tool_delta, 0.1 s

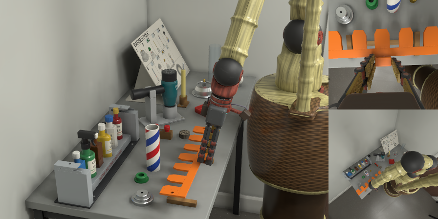R 119 766 1327, -19 98 5, 28 1 96, 43. Camera 874, -1 42 91, 100 2 0

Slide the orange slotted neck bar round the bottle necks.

R531499454499500500491
